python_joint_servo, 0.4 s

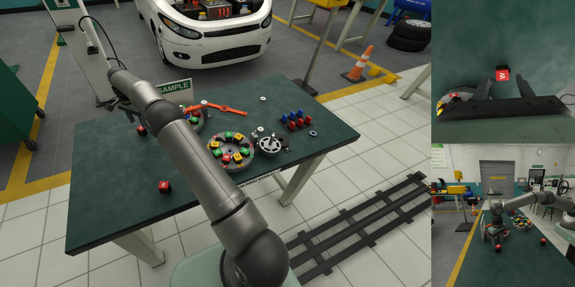R joints -14 64 2 38 -2 78 65, 734 186 81, 0 0 -100, 76 65 0, 58. Torso joints 502. Camera 5 119 670, 60 -26 -76, -40 -91 0
arm.servo_j([-0.251, 1.118, 0.035, 0.667, -0.032, 1.358, 1.140])
arm.gripper.move(0.058)
torso.move(0.502)

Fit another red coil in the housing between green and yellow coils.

arm.servo_j([-0.249, 1.126, 0.035, 0.682, -0.031, 1.329, 1.138])
